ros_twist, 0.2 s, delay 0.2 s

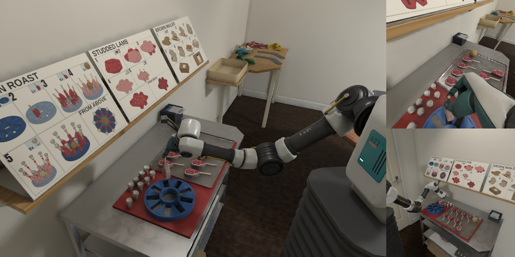R 598 -421 194, 53 6 -85, -21 -96 -20, 0, tips 15 35 124, 17 54 125, 7 44 64, -10 42 57, -22 42 52. Base. Camera 593 443 884, -11 -83 -54, -99 11 3

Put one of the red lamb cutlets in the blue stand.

twist: {linear: {x: -0.010, y: 0.000, z: -0.079}, angular: {x: 0.22, y: 0.11, z: -0.40}}
gripper: {position: 0.000}
thumb: {thumb_x: 0.000, thumb_y: 0.000, thumb_z: 0.000}
index: {index_x: 0.000, index_y: 0.000, index_z: 0.000}
middle: {middle_x: 0.000, middle_y: 0.000, middle_z: 0.000}
ring: {ring_x: 0.000, ring_y: 0.000, ring_z: 0.000}
little: {little_x: 0.000, little_y: 0.000, little_z: 0.000}
cmd_vel: {linear: {x: 0.000, y: 0.000}, angular: {z: 0.00}}
